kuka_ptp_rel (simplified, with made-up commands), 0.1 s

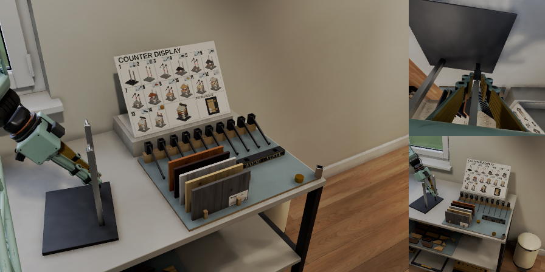R joints 7 36 119 -56 45 -36, 643 -273 88, -13 -58 -80, 97 -22 0, 22. Torso joints 43. Base. Camera -311 -94 809, 73 -44 -53, -50 -86 2

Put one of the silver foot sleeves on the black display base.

PTP_REL {A1 -0.02, A2 0.74, A3 0.10, A4 -0.72, A5 -0.44, A6 1.02}
GRIP(9.5)
